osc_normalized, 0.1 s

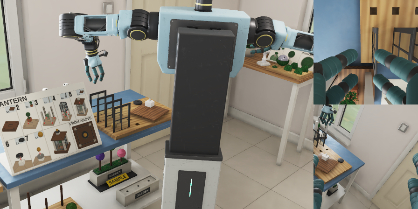R 490 -313 447, 30 95 -12, 88 -22 43, 112, tips 19 -66 131, 19 66 131, -19 66 131, -19 -66 131. L 424 471 219, 12 -10 -99, -72 -69 -2, 20, tips 19 18 131, 19 -18 131, -19 -18 131, -19 18 131. Base. Camera -1341 139 879, 91 1 -41, 3 -100 5

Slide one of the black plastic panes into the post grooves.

[0.000, 0.000, 0.000, 0.000, 0.000, 0.000, -1.00, 0.000, 0.000, 0.000, 0.000, 0.000, 0.000, 0.000, 0.000, 0.000, 0.000, 0.000, 0.000, -0.002, -0.012, -0.052, -0.005, 0.000, 0.000, 0.64, 0.000, 0.000, 0.000, 0.000, 0.000, 0.000, 0.000, 0.000, 0.000, 0.000, 0.000, 0.000, 0.000, 0.000, 0.000]
